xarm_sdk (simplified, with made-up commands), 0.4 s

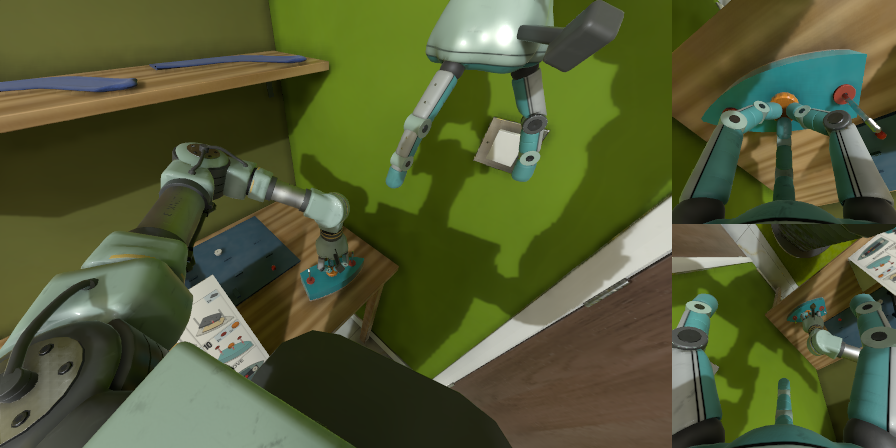R 383 24 537, 0 0 -100, 0 100 0, 142, tips 0 -82 147, 71 41 147, -71 41 147. L 468 221 76, 0 0 -100, -93 36 0, 7, tips 0 12 146, 10 -5 146, -10 -6 147. Base. Camera 100 37 666, 65 30 -70, 42 -91 0
right.set_servo_cartesian([382.8, 24.3, 537.4, -180.0, -0.1, 179.9])
right.set_gripper_position(850)
right.move_thumb(0.0, -81.8, 146.7)
right.move_index(70.7, 40.8, 146.7)
right.move_middle(-70.7, 40.8, 146.7)
left.set_servo_cartesian([468.3, 221.1, 76.1, 180.0, -0.1, -110.9])
left.set_gripper_position(45)
left.move_thumb(0.0, 11.8, 146.4)
left.move_index(10.1, -5.4, 146.2)
left.move_middle(-10.4, -5.8, 146.9)
base.move(0.0, 0.0, 0.0)

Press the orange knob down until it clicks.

right.set_servo_cartesian([382.3, 24.2, 537.5, -179.9, 0.0, 179.9])
left.set_servo_cartesian([468.4, 220.6, 65.9, 180.1, 0.0, -111.0])
left.move_thumb(0.0, 12.0, 146.5)
left.move_index(10.4, -5.6, 146.4)
left.move_middle(-10.4, -6.5, 146.4)
base.move(-0.1, 0.0, 0.0)
